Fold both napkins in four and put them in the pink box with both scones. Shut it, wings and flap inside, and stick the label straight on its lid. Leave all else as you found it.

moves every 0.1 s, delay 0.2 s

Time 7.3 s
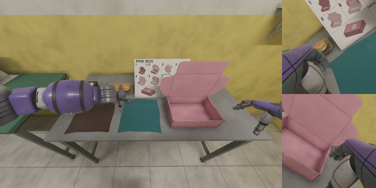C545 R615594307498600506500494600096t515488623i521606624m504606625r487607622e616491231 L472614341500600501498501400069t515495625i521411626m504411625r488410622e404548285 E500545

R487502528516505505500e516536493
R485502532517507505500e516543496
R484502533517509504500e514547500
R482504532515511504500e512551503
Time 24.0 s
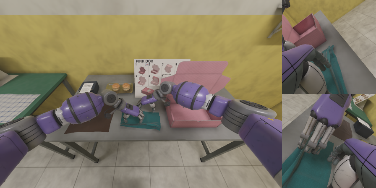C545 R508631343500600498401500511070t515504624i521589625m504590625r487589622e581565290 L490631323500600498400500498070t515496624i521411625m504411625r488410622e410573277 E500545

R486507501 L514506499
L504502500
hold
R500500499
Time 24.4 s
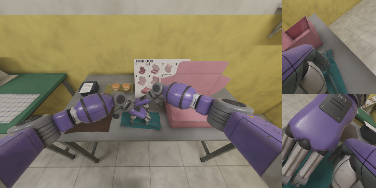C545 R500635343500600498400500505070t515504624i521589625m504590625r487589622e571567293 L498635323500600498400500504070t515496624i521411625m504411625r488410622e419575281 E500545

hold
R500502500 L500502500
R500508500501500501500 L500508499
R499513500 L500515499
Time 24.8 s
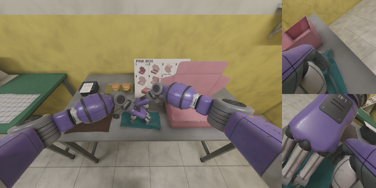C545 R500635343500600498400500505070t515504624i521589625m504590625r487589622e571567293 L498635323500600498400500504070t515496624i521411625m504411625r488410622e419576281 E500545

R499515500501499501500 L500517500
R499514501502499501500 L500516500
R500511500 L500512500
R500508500 L500508500
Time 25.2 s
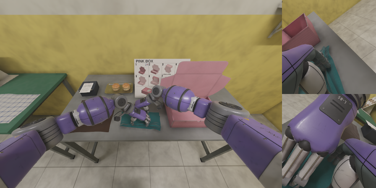C545 R499641343499600500400499504070t515504624i521589625m504590625r487589622e569570292 L498641323500600498400500504070t515496624i521411625m504411625r488410622e420578280 E500545

R501508500 L499508499
R501508500
L498507500
Rt500506500i500496500m500496500r500497500 Lt500495500i500505500m500503501r500503500
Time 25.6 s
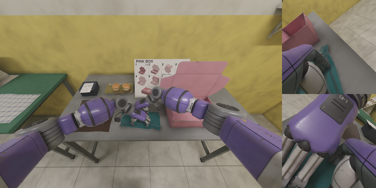C545 R499642344499600501400499504071t515503624i521589625m504589625r487589622e568571292 L499642324500600499400500504070t515497624i521411625m504412625r488410622e421579281 E500545

R502507500t500507500i500495500m500495500r500496500 L498506500t500494500i500506500m500505501r500504500
R502506500i500494500r500496500 Lr500504500
Rt500507500i500494500m500495500r500496500 Lt500494500i500505500m500505500r500504500
Rt500508500i500494500m500495500r500495500 L498505500t501494500i500505500m500505500r500505500
R501505500i500495500m500495500r500495500 Lt501494500i500505500r500505500
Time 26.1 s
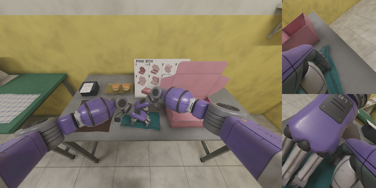C545 R499642344499600501400499504067t515504624i521586625m504585625r487586622e568571292 L499642323500600499400501504065t514495624i521416625m504414625r488414622e421579280 E500545

Ri500495500m500495500r500495500 Lt501494500i500505500m500504501r500505500
R501506500t500508501i500495501m500496501r500495500 L499506500t500493500i500505500m500504501r500505500
Ri500495500m500496500r500495500 Li500505500m500504501r500505500
R501506499i500495500m500495500r500494500 Lt500494500i500505500m500504500r500506500
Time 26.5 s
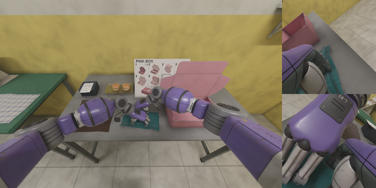C545 R499642344499600501400499504058t515508624i521581625m504580625r487580622e568571292 L499642323500600499400500504058t515492624i521420625m504418625r488419622e421579280 E500545

Ri500494500m500495500r500494500 Lt501494500i500505500m500504500r500506500
Rt500506500i500495500m500495500r500494500 Li500505500m500504500r500506500
Ri500495500m500495500r500494500 Lt501494501i500505500m500504501r500506500
Rt500506500i500495500m500495500r500494500 Lt501494501i500505500m500504501r500506500
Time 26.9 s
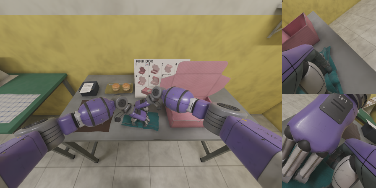C545 R499642344499600501400499504050t515510624i521576625m504574625r487573622e568571292 L499642323500600499400500504049t514488624i521425625m504423625r488426622e421579280 E500545

Rt500506500i500495500m500495500r500494500 Li500505500m500504500r500506500
Rt500506500i500495500m500495500r500494500 Lt500494500i500505500m500504500r500506500
Rt500507500i500495500m500495500r500494500 L499506499t500493500i500505500m500504500r500506500
Rt500507500i500495500m500495500r500494499 Li500505500m500504501r500506500
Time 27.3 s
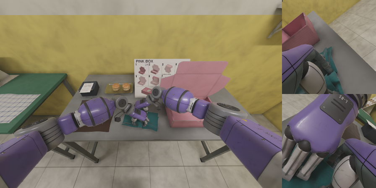C545 R499642344499600501400499504042t515512624i521571625m504568625r487566622e568571292 L499642324500600499400500504041t515486625i521431625m504428625r488434622e421579280 E500545

Rt500507500i500495500m500495500r500494499 Lt501493500i500505500m500504501r500506499
Rt500507500i500495500m500495500r500494500 Lt501493500i500505500m500504500r500506499
Rt500507500i500495500m500495500r500495500 Lt501492500i500505500m500505500r500506500
Rt500507500i500495500m500495500r500495500 Lt501492500i500505500m500505500
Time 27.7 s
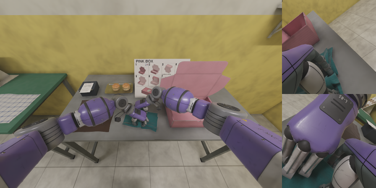C545 R499642344499600501400499504032t515516624i521565625m504562625r487558621e568571292 L499642323500600499400500504033t514482625i521436625m504433625r488441622e421579280 E500545

Rt500508500i500495500m500495500r500494500 Lt501491500i500506500r500505500
Rt500508500i500494500m500495500r500495500 L499506499t501491499i500506500m500505500r500506500
Rt499508500i500494500m500495500r500495500 Lt501496499i500506499m500505500r500506500
Rt499508500i500494500m500495500 Li500506499m500505500
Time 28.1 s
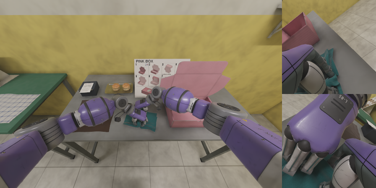C545 R499642344499600501400499504021t516522625i521559626m504556625r487552622e568571292 L499642323500600499400500504022t514477625i521442626m504438625r488447622e421578281 E500545

Rt499508500i500494500m500495500 Li500506500m500504500
Rt499508500i500494499m500495500 Lm500504500
Rt500508500i500494499 Li500505499m500504500
Rt500506499i499497499m500499499 Lm500504500
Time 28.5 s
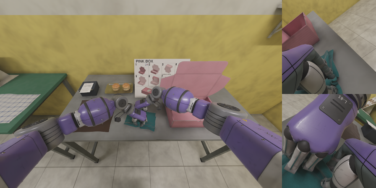C545 R499642344499600501400499504007t515529625i521553626m504550626r487547622e568571292 L499642323500600499400500504013t514474624i521448625m504444625r488453622e421579280 E500545

R500506499t501522493i498488495m501494497 L498507499m500504500
Rt504536483i497480490m501490494 Lm500504500
Rt506543476i497475486m501488493 Lm500504500
R500507500 Lt501494500m500499500
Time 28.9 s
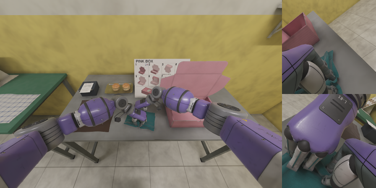C545 R499642344499600501400499504000t515534625i520548625m504547625r487547622e568571292 L499642323500600499400500504009t514474624i521452625m504449625r488454622e421579280 E500545

Rt505542477 L498506499t503478495i499509496m500503498
Lt505463486i498518491m501508495
Lt506458480i497522488m501511494
Lm501512494
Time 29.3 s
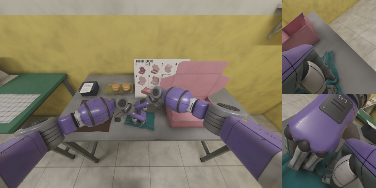C545 R499642344499600501400498504000t516536624i521549625m505546625r487547622e568571292 L499642323500600499400500504004t514471624i521453624m504450625r488453622e421579280 E500545

L499506499t506461480i497523487m501512494
Lt506460480m500513494
hold
Lt506459479m501513493
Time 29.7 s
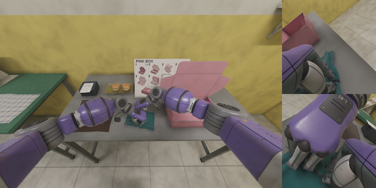C545 R499642344498600501400498504000t516536624i522549625m505546625r487547622e568571292 L499642323500600499400500504001t514468624i521453625m505451625r488454622e421579280 E500545

L499507499499501500500
R501504499 L498504499
R502495499499500499500 L498495499m500513493
R502484500 L498484500500500500500
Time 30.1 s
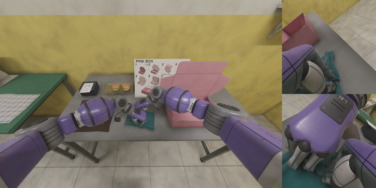C545 R499642344498600501400498504000t516536624i522549625m505546625r487547622e568571292 L499642324500600499400500504001t515468624i521453625m505452625r488454622e421579280 E500545

R502471501 L499472501t506459479
R502465500 L500465500500500499500m501514492
R503460500 L502460500
R507458500e516478504 L507458501
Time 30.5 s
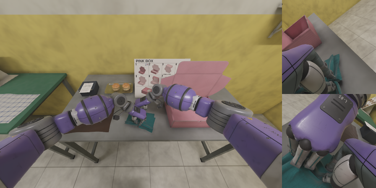C545 R500635343499600500400499504000t515537624i522548625m505546625r487547622e572568292 L498635323500600500400500505000t515467624i521452625m504451625r487453622e419576280 E500545

R517460501499499500500e519477501 L516460501500499500500
R526465501 L527465501
R536469501499499500500 L537469501500499500500
R541473501499498500500 L541474501499498500500
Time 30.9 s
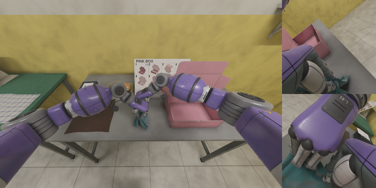C545 R503618343499600500400499504000t515538624i522548625m505546625r487547622e579560294 L502618324501600500400501504000t515467624i521452625m505451625r487453622e418570284 E500545

R543472502500498500500 L544473502e533487521
R542474502 L543474502500498500500
R543473502500498500500 L544473501
R542474502e519484491 L543474501500499500500
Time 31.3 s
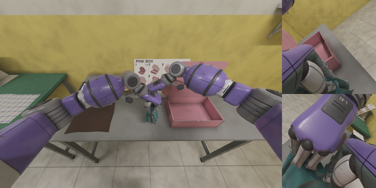C545 R519605344499600500400499502000t515538624i522548625m505546625r487547622e589554290 L518606324501600499400501502000t515467624i521452625m505451625r487453622e430566292 E500545

R543474503499498500500e517483491 L543473502500498500500
R538477502 L537477501
R521486501 L522487500
R506496500
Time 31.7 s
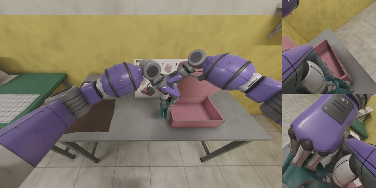C545 R537594345499600500400499499000t515538624i522548625m505546625r487547622e598547285 L537594325501600499400501500000t515467624i521452625m505451625r487453622e446559299 E500545

hold
hold
hold
hold
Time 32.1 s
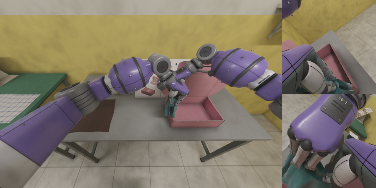C545 R543590345499600500400499499000t515538624i522548625m505546625r487547622e601546284 L542590325501600499400501499000t515467624i521452625m505451625r487453622e451557300 E500545

R501501501
L500501501
hold
R500501500
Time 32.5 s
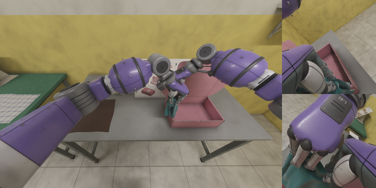C545 R543590345499600499400499499000t515538624i522548625m505546625r487547622e600546284 L542590325501600499400501500000t515467624i521452625m505451625r487453622e451557300 E500545

L500500499
hold
hold
hold
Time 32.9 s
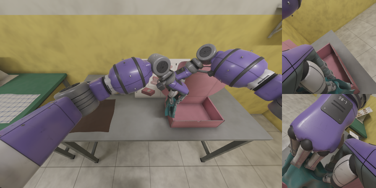C545 R543590345499600499400499499000t515538624i522548625m505546625r487547622e600546284 L542590325501600499400501500000t515467624i521452625m505451625r487453622e451557300 E500545

hold
hold
hold
hold
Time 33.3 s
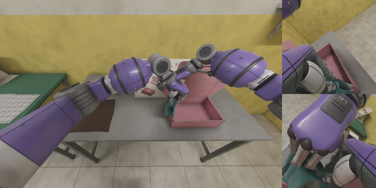C545 R543590345499600499400499499000t515538624i522548625m505546625r487547622e600546284 L542590325501600499400501500000t515467624i521452625m505451625r487453622e451557300 E500545

hold
hold
hold
hold
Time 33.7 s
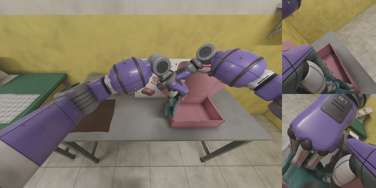C545 R543590345499600499400499499000t515538624i522548625m505546625r487547622e600546284 L542590325501600499400501500000t515467624i521452625m505451625r487453622e451557300 E500545

hold
B500499500
B500496500
B500492500
B501488500
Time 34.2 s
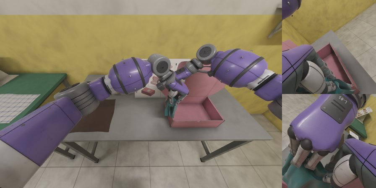C545 R543590345499600499400499499000t515538624i522548625m505546625r487547622e600546284 L542590325501600499400501500000t515467624i521452625m505451625r487453622e451557300 E500545

B501485500
B500482500
B500478500
B501475500
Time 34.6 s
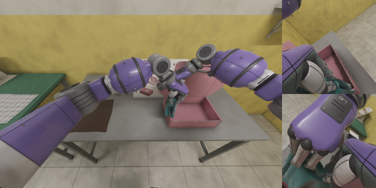C545 R543590345499600499400499499000t515538624i522548625m505546625r487547622e600546284 L542590325501600499400501500000t515467624i521452625m505451625r487453622e451557300 E500545

B501472500
B501469500
B500468500
B500466500
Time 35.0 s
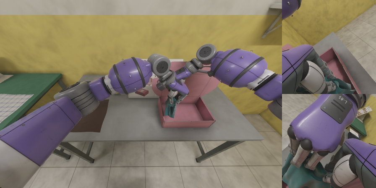C545 R543590345499600499400499499000t515538624i522548625m505546625r487547622e601546284 L542590325501600499400501500000t515467624i521452625m505451625r487453622e452557300 E500545

B501464500
B501463500
B501461500
B501461500
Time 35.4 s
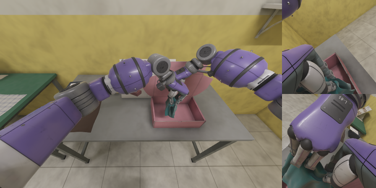C545 R543590345499600500400499499000t515538624i522548625m505546625r487547622e601546285 L542590325501600499400501500000t515467624i521452625m505451625r487453622e452557300 E500545

B501461500
B501460500
B501460500
B501461500
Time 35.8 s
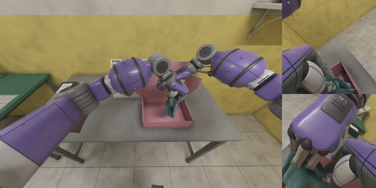C545 R543590345499600499400499499000t515538624i522548625m505546625r487547622e600546284 L542590325501600499400501500000t515467624i521452625m505451625r487453622e451557300 E500545

B500463500
B500464500
B501466500
B501468500
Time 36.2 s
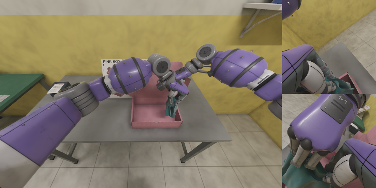C545 R543591345499600499400499499000t515538624i522548625m505546625r487547622e600546284 L542590325501600499400501500000t515467624i521452625m505451625r487453622e451557300 E500545

B501470500
B501473500
B500475500
B500479500
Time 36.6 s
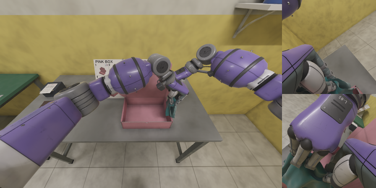C545 R543591345499600499400499499000t515538624i522548625m505546625r487547622e600546284 L542591325501600499400501500000t515467624i521452625m505451625r487453622e451557300 E500545

B500482500
B501486500
B500489500
B500493500
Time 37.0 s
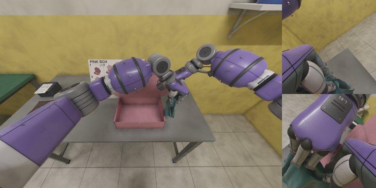C545 R543591345499600499400499499000t515538624i522548625m505546625r487547622e600546284 L542590325501600499400501499000t515467624i521452625m505451625r487453622e451557300 E500545

hold
hold
hold
hold
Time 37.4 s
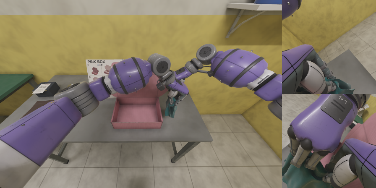C545 R543591345499600499400499499000t515538624i522548625m505546625r487547622e600546285 L542590325501600499400501500000t515467624i521452625m505451625r487453622e451557300 E500545

hold
hold
hold
hold
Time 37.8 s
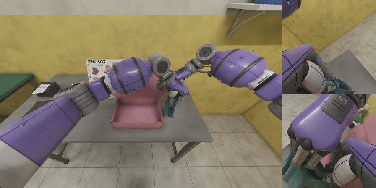C545 R543591345499600499400499499000t515538624i522548625m505546625r487547622e600546284 L542590325501600499400501500000t515467624i521452625m505451625r487453622e451557300 E500545

hold
hold
hold
hold
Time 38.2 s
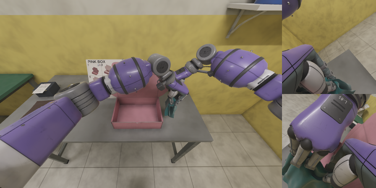C545 R543590345499600499400499499000t515538624i522548625m505546625r487547622e600546284 L542590325501600499400501500000t515467624i521452625m505451625r487453622e451557300 E500545

hold
hold
hold
hold
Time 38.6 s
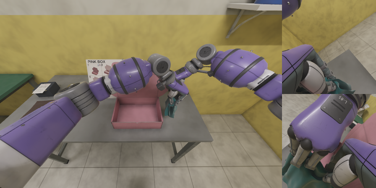C545 R543590345499600499400499499000t515538624i522548625m505546625r487547622e600546284 L542590325501600499400501500000t515467624i521452625m505451625r487453622e451557300 E500545

hold
hold
hold
R499514505500507498500 L500514505500499498500
